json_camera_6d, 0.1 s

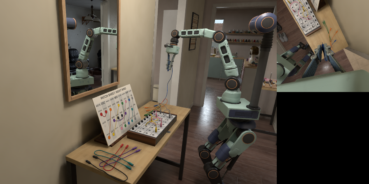R 261 -212 1670, -19 97 12, -75 -22 62, 11. Base. Camera 1450, 3 -96 -28
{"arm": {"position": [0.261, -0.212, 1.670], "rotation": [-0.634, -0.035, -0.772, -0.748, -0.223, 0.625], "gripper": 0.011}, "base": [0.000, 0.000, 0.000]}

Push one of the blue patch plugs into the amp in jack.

{"arm": {"position": [0.271, -0.244, 1.651], "rotation": [-0.569, 0.029, -0.822, -0.809, -0.198, 0.554], "gripper": 0.000}, "base": [0.000, 0.000, 0.000]}
